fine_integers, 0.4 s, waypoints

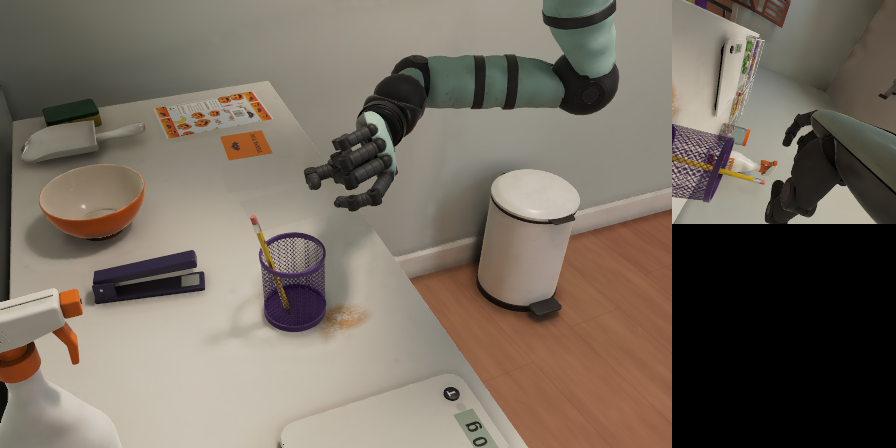R 169 -343 992, 25 -95 -17, 94 19 29, 30, tips 15 15 108, 24 77 110, 5 43 74, -11 40 66, -27 37 59. Base. Camera 785 -536 1430, -76 26 -60, 33 94 0
16918,-34265,99192,13039,12456,-7362,3006,1544,1528,10844,2367,7725,10988,500,4342,7423,-1130,3995,6575,-2700,3737,5924,0,0,0

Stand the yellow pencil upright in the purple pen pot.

done
